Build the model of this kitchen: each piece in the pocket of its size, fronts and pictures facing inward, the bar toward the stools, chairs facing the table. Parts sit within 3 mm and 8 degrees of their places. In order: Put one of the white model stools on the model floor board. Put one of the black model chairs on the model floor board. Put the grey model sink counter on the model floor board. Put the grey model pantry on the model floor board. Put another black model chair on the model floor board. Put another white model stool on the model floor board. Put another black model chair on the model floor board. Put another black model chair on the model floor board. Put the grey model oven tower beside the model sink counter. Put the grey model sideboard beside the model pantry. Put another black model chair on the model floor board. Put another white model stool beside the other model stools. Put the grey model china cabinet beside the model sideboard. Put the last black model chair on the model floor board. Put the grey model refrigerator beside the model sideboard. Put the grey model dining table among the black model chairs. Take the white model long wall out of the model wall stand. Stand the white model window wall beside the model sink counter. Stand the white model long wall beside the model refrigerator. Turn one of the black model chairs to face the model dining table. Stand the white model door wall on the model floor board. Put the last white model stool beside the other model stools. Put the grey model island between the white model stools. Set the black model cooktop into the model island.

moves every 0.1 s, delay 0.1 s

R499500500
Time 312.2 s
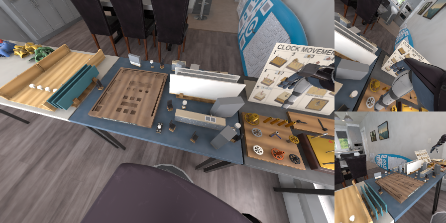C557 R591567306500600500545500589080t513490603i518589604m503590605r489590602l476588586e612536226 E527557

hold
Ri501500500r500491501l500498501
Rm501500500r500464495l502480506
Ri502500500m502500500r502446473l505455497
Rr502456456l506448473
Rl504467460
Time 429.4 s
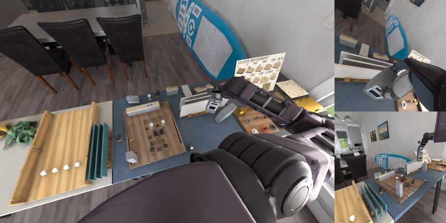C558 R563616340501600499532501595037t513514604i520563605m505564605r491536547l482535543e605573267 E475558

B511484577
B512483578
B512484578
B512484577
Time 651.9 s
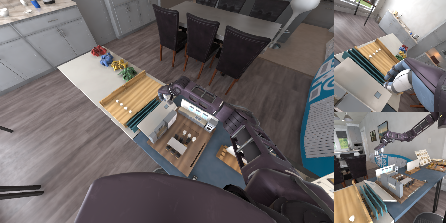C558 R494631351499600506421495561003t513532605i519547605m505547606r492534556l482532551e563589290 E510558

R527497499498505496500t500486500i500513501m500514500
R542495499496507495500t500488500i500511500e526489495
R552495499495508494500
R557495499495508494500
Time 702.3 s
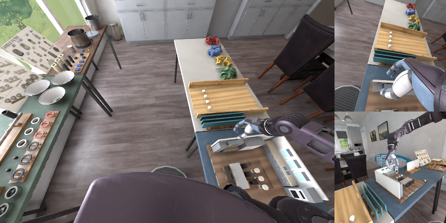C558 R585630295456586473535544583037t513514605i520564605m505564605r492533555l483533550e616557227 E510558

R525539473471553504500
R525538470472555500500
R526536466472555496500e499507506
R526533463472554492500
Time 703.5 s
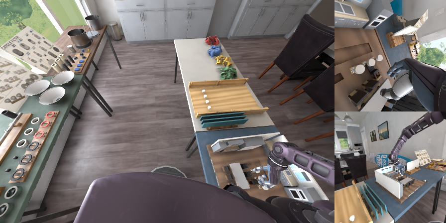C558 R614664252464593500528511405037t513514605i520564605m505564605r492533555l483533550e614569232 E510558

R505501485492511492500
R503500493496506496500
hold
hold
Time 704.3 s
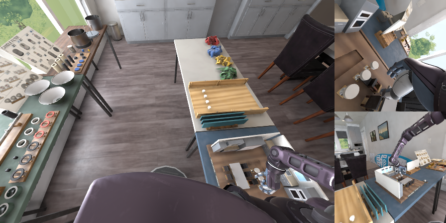C558 R617670247473596495514498401037t513514605i520564605m505564605r492533555l483533550e612574234 E510558

hold
hold
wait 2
R500499501
hold
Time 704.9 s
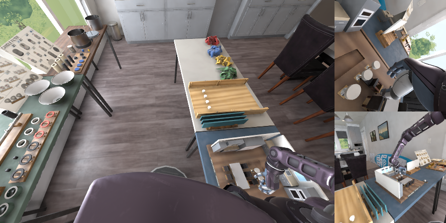C558 R617671247473596495514499401037t513514605i520564605m505564605r492533555l483533550e612575235 E510558

hold
hold
R499510500501499500500e497505507
R500520499
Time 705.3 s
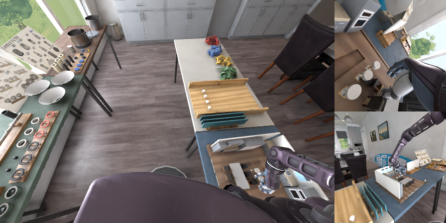C558 R617671247473596495514499401037t513514605i520564605m505564605r492533555l483533550e612575235 E510558

R500521500
R499517500
R499514500
R499512500
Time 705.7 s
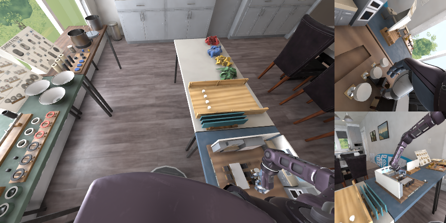C558 R617680247473596495515499401037t513514605i520564605m505564605r492533555l483533550e609581238 E510558

R499510500
R499507500
R499505500
R499502500
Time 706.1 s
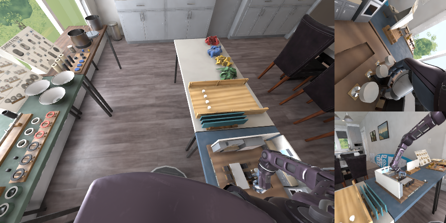C558 R618684247473596495515500401037t513514605i520564605m505564605r492533555l483533550e607585240 E510558

hold
R499500500
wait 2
R499499500t500507500i500495500m500494500
Rt500503500i500498500m500497500
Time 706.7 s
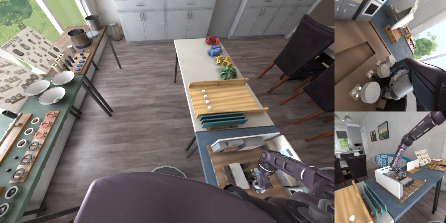C558 R618685247473596495515500401037t513515605i520564605m505564605r492533555l483533550e606586241 E510558

Rt500508499i500497500m500497499
Rt500505500i500496500m500495500
hold
Rt500503500i500496500
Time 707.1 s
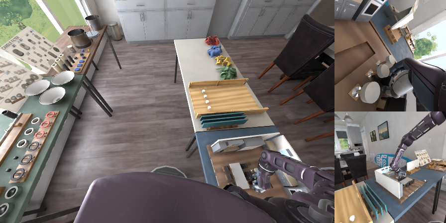C558 R618684247473596496515500401024t513522604i520559605m505559605r492533555l483533550e606586241 E510558

Rt500501500i500499500m500499500
Rt501508498i500498499m500497498l500500499
Rt501514496i499495498m500494497r500500498l500500498
Rt501516495i499493498m500493497
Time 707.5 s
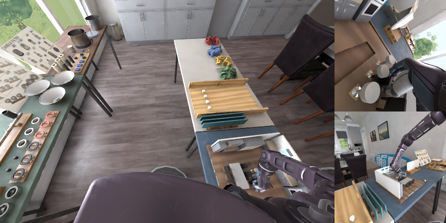C558 R618684247473596496515500401022t513523605i520558605m505557605r492533555l482533549e606586241 E510558

Rr500500497l500500498
Ri499492499m500493498l501500498
Rt502513496i499491498r500500498
Rr500500498l500500498
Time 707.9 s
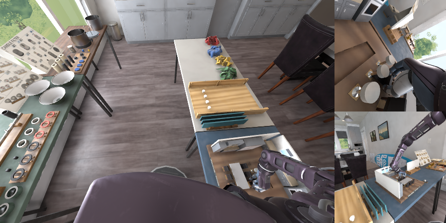C558 R618684247473596496515500401019t512525604i520558605m505555605r492533552l483533547e606586241 E510558

hold
Rm500495498r500500498l500500498
R499498500
R499496500500499500500
R498495498500494500500r499501498l500501499
R497495495500489500500
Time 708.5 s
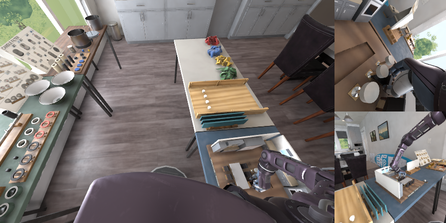C558 R618684247473596495516500401019t512525604i520558605m505554604r492533549l483533544e607585240 E510558

R496497494500486500500
R496498493500484500500t503513496m500497499r500501499l500501499
R496498494500484500500
R496498494500484500500
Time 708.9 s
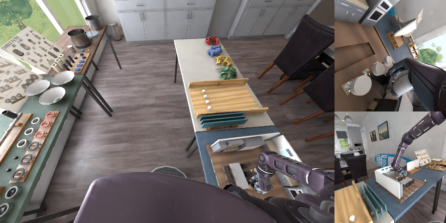C558 R617683244474596490534500406018t512525604i520558605m505554604r491534548l482534543e609582238 E510558

R497498493500485500500
R497498493500485500500
R496496495500487500500
R497493496500491500500
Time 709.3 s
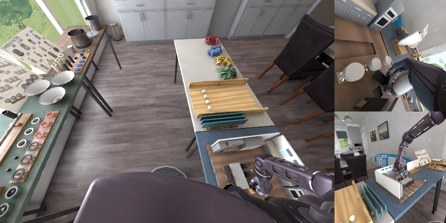C558 R616682241477596485555500417018t513525604i520558605m505554604r492535547l482535543e610580236 E510558

R498490498500495500500
R499488499
R499486500
R499486501
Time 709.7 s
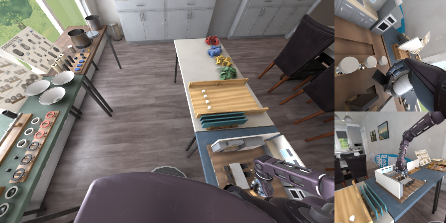C558 R615678240479596483563500422018t513525604i520558605m505554604r492535547l482535543e611577234 E510558

R499486501
R499486500
R499483500
R499480500
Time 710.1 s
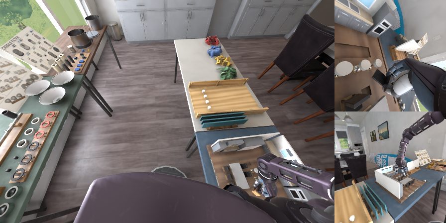C558 R615672240479596483563500422018t513525604i520558605m505554604r492535547l482535543e613572232 E510558

R499478500
R499475500t503513496i498490497m500498499r500501500
R499473500
R499473500
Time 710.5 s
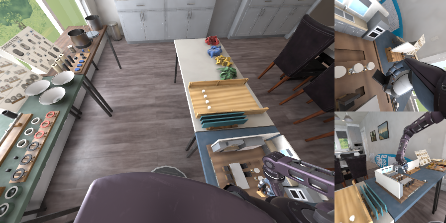C558 R615663240479596483563500422018t513525604i520558605m505554604r492535547l482535543e615566228 E510558

R500478500500500500500
R499484501e502489495
R499492500e502493501
hold
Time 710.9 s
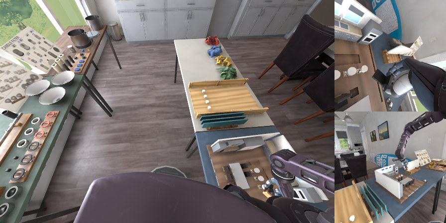C558 R615653240479596483563500422018t513525604i519558605m505554604r492535547l482535543e616559224 E510558

hold
hold
hold
hold
B498502495
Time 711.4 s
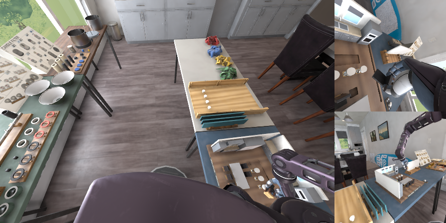C558 R615653240479596483562500422018t513525604i519558605m505554604r492535547l482535543e616558224 E510558

B491508482
B482516465
Rt502513496m500499500r500501499 B475524450
B472528442
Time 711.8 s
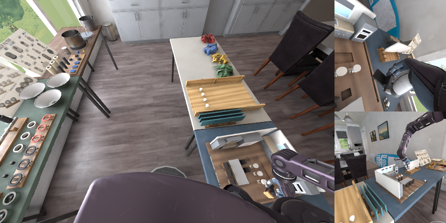C558 R614653239478596482563500422018t513525604i519558605m505554604r492535547l482535543e614558222 E510558

B471529440
B474525447
B480519459
B489511477
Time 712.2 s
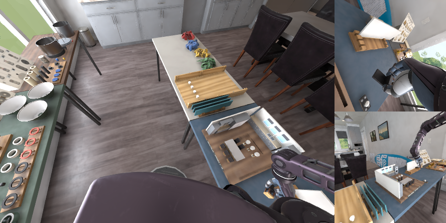C558 R615652240479596483562500422019t513525604i519558605m505554604r492536547l482535543e617558225 E510558

R501501504
hold
hold
hold
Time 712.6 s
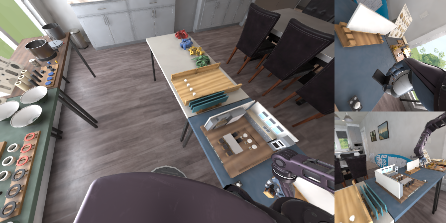C558 R616653240479596483562500422019t513525604i519558605m505554604r492536547l482535543e616559224 E510558

hold
hold
hold
hold
